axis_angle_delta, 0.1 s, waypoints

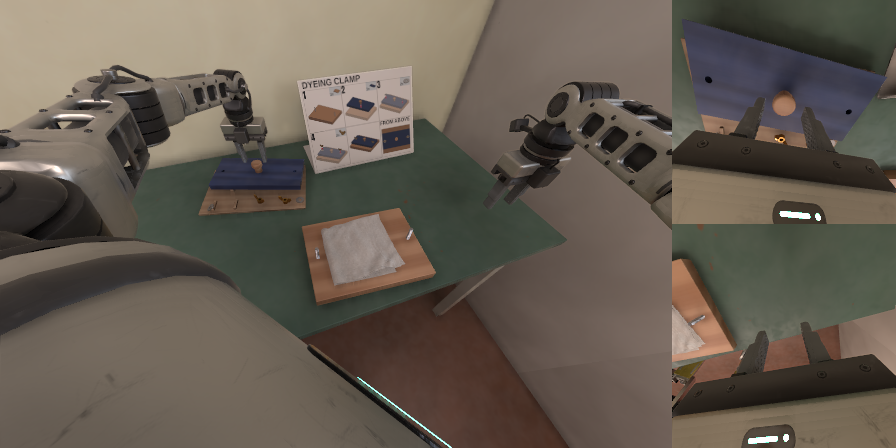R 604 -80 151, -1 0 -100, 73 -68 -1, 46. L 467 584 89, 0 0 -100, 55 -83 0, 52. Base. Head 33 52. Camera 103 41 519, 52 33 -79, 54 -84 0

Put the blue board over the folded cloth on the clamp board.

right position: -0.1 0.0 0.0; rotation: -0.13 -0.99 0.07 0.5; gripper: 4.7
left position: 0.0 0.0 -2.5; rotation: 0.05 -0.82 0.57 0.5
base: 0.1 0.0 -0.1
head: -0.4 0.0
